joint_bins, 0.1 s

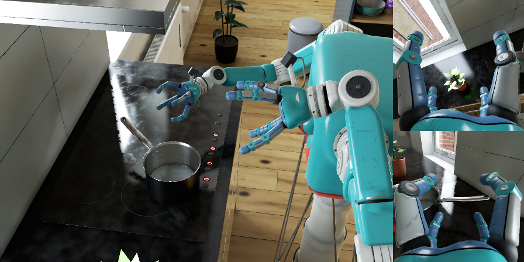R joints 26 32 -26 96 90 -24 81, 566 -109 188, 61 79 -4, 61 -51 -61, 90, tips 0 -52 123, 51 0 123, 0 51 123, -51 0 123. L joints 1 98 73 137 -87 92 -14, 291 374 560, 94 3 -33, 14 -93 33, 126, tips 0 73 123, 73 0 123, 0 -73 123, -73 0 123. Torso joints 585. Camera 257 1092 1132, 13 -75 -65, -99 -17 -1

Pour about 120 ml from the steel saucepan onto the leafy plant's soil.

128 128 128 129 127 128 129 178 128 129 128 127 128 128 128 127 128 129 128 128 128 128 128 128 128 128 128 255 128 128 128 128 128 128 128 128 128 128 128 128 128
